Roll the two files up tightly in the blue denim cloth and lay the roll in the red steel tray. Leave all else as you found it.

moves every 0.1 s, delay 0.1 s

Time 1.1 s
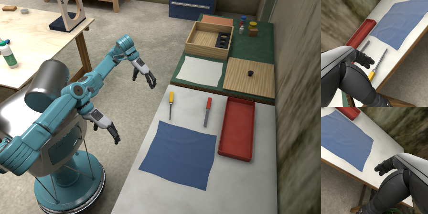C546 R445698404500600500586500449096t515488623i521606624m504606625e395653349 L479704494500600500414500551096t515512623i521394624m504394625e434704555

hold
R500498500 L500498500
R499492501e501498500 L499492501e505498498
R498484501e501493501 L498485501e507493498
R498478501500500499500e498487502 L498478501500500499500e506485499
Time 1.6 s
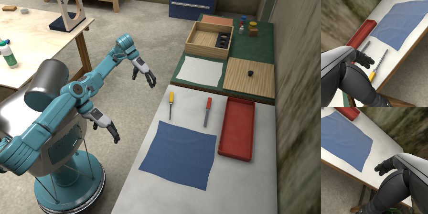C546 R445696404500600500586500449096t515488623i521606624m504606625e395653349 L479702494500600500414500551096t515512623i521394624m504394625e435704554

R498474501e496484503 L499473500e507480498
R500475500e496484503 L500475500e506479498
R501476500e495483504 L500476500500500500500e502478500
R500479500e495484503 L499479500e499480501
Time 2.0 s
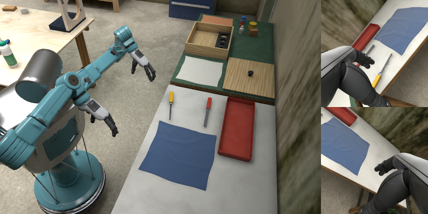C546 R445685405501600500586499449096t515488623i521606624m504606625e394647350 L478691495501600500414501551096t515512623i521394624m504394625e438696553

R499482500499500500500e496485503 L500482500e498481501
R500482500e495484503 L501482500e498480501
R500482500e495484502 L500482500e498481501
R500480500e495483502 L500480500e498479501
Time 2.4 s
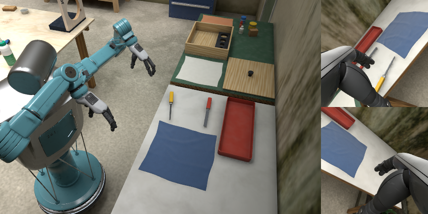C546 R444676405501600499586499449096t515488623i521606624m504606625e391638352 L478682495501600500414501551096t515512623i521394624m504394625e437685554

R501479499e494482502 L500479499e497476502
R501480499e495483502 L501480500e498477501
R501481499e495483502 L501481500e498478501
R501482500501500500500e495483502 L501481499500500500500e497477501
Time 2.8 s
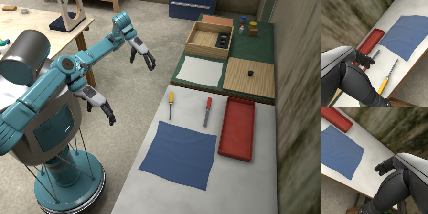C546 R445668404501600499586499449096t515488623i521606624m504606625e390632353 L478674495501600500414501551096t515512623i521394624m504394625e437678554

R501486499e497486501 L501486499e497480502
R502493499500500501500e499492500 L502492499
R502499499
R501501500 L501501500500500501500
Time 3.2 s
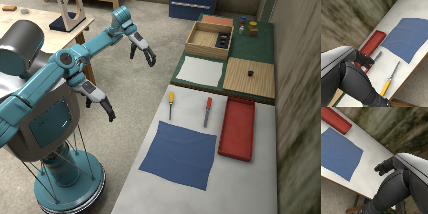C546 R445663404500600500586500449096t515488623i521606624m504606625e388627353 L479669494500600500414500551096t515512623i521394624m504394625e435670555

hold
hold
L499499500
B503502503
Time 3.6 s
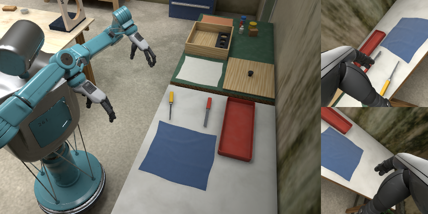C546 R445664404500600500586500449096t515488623i521606624m504606625e388627354 L479670494499600500414499551096t515512623i521394624m504394625e435670555

B512508511
B525517523
B536526533
B543531539
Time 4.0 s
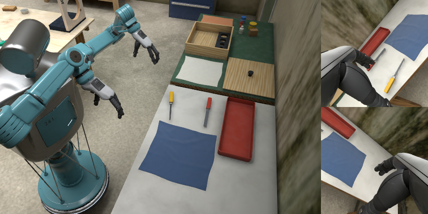C546 R456663409500600500588500453096t515488623i521606624m504606625e398627355 L485669501500600500411500547096t515512623i521394624m504394625e438670559

B546532541
B543530540
B536526534
B526519524
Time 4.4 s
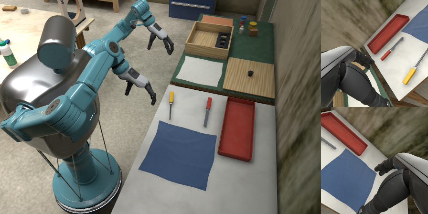C546 R484664426499600500593500464096t515488623i521606624m504606625e433627365 L502670521499600500406499535096t515512623i521394624m504394625e448670572

B513509512
hold
hold
hold
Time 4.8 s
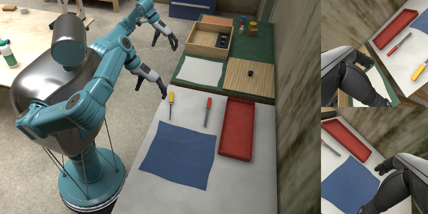C546 R491664431500600500595500467096t515488623i521606624m504606625e446627371 L506670526499600500405500532096t515512623i521394624m504394625e451670577

hold
hold
hold
hold
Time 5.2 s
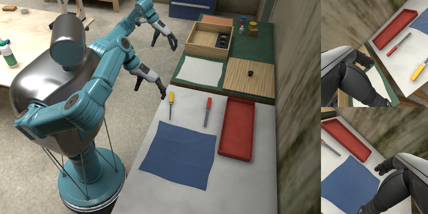C546 R491664431500600500595500467096t515488623i521606624m504606625e445627370 L505670526500600500405500532096t515512623i521394624m504394625e450670577

hold
R502506490t500503501i500497501m500497500e495498491 L501504498500506500500t500497501i500503501m500503500
R503512478t500508501i500492501m500491500e491499480 L502508495500513500500t500492501i500508501m500509500
R505518465t500512501i500489501m500488500e490506469 L503514492500520500500t500488501i500511501m500512500
R507523457t500511500i500488500m500488500e490515462 L504517490500525500500t500488500i500512500m500512500
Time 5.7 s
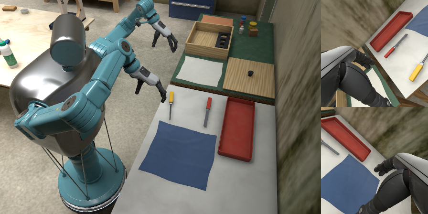C546 R491666427500600500595500467095t515491624i521601625m504602625e443626366 L506671525499600500409500541095t515509624i521399625m504398625e450671577

R508527451t500511500i500489500m500488500e488520459 L504519489500529500500t500489500i500511500m500512500
R508529449t500512500i500489500m500488500 L505520488500531500500t500488500i500511500m500512500
R508529448t500514500i500489500m500488500 L505521488500531500500t500487500i500511500m500512500
R508529448t500512500i500489500m500488500e482531461 L505521488499531500500t500488500i500511500m500512500
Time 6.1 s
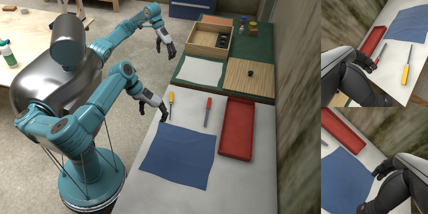C546 R495678405500600500595500468061t515509624i521584626m504584625e436637346 L508680520499600500437499577060t515491625i521416626m504416625e450672577

R508529448t500503500i500498500m500499500e480529465 L505520489499531500500t500496500i500502500m500501500
R508529448t501516498i500489499m500495499 L505520489500531500500t501483497i500511498m500505498
R507528448t500502500i500497500m500497500 L504520488500531499500t500499500i500503500m500503500
R508528448t500503500i500496500m500497500 L505521488500531499500t500494499i500506499m500504500
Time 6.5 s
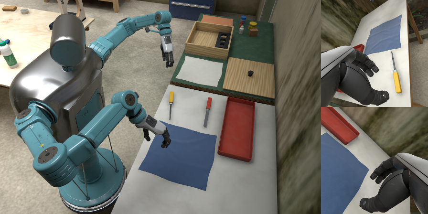C546 R498691383499600500595500468038t516522624i521574625m504577625e427648332 L510689515499600500477500597037t516477623i521427625m504423624e454666576

R508529448t499496500i500502500m500499500 L505521488500532500500t499505501i500498501m500501501
R508529448t500498500 L505520489500532500500
R508529448 L505520488500531500500
R508528448 L505521488500531499500e528481478
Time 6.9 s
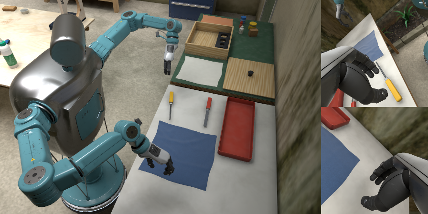C546 R501701363499600500595501468039t515520624i521574625m504575625e419655326 L512697511499600500518500598038t515479624i521426626m504425625e461656572

R507527451500500499500 L505521488499531499500
R507524457 L505521489499531500500
R505518467 L505520489500531500500
R503512477 L505520488500532499500
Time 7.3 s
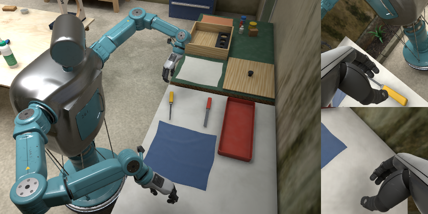C546 R504713343500600500595500468040t515520624i521574625m504575625e413662322 L514706506499600500559501581040t515481624i521426626m504425625e473649561

R502506489 L505520488500532499500
R501502497 L504521488500531500500
L505521488500531500500
L505520489500530499500
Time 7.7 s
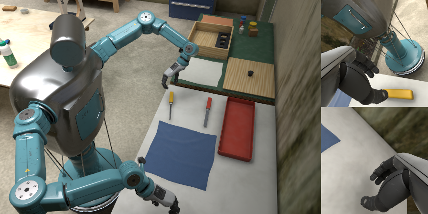C546 R505716337500600500595500468040t515520624i521574625m504575625e412664322 L516714501499600500589501546040t515481624i521426626m504425625e485648547

L504519489500529499500
L503517490500526500500
L503513492500520500500
L503508495500513499500
